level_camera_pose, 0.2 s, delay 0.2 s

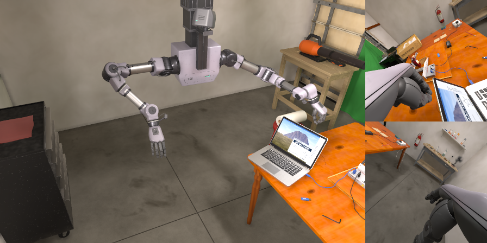R -132 1007 1215, 0 100 0, 32 0 -95, 96, tips 15 -12 123, 26 105 124, 5 106 125, -16 106 122, -40 102 103. L 887 1036 1522, 0 100 0, -75 0 66, 0, tips 15 -41 124, 21 -51 125, 5 -51 125, -12 -41 60, -27 -39 55. Base. Camera 1354, 0 56 83, 100 1 0
R467752554500600500532500405096t500500500i500500500m500500500r500500500l500500500 L722759630500600500425500566000t500500500i500500500m500500500r500500500l500500500 B500500500

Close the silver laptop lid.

L721759630500600500425500566000t500497498i500503499m500501499 B498520538
